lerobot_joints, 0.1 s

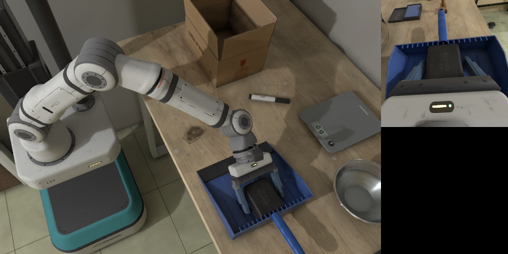R joints -57 39 84 108 -46 106, 580 511 23, 82 0 -57, 0 -100 -1, 97. Torso joints 348. Camera 769 201 868, -49 23 -84, 43 90 0
{"j1.pos": -56.6, "j2.pos": 39.5, "j3.pos": 84.2, "j4.pos": 107.8, "j5.pos": -46.3, "j6.pos": 106.2, "grip.pos": 88, "t1.pos": 348.4}

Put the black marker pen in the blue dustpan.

{"j1.pos": -57.1, "j2.pos": 38.4, "j3.pos": 84.9, "j4.pos": 108.3, "j5.pos": -46.8, "j6.pos": 105.8, "grip.pos": 88, "t1.pos": 348.5}
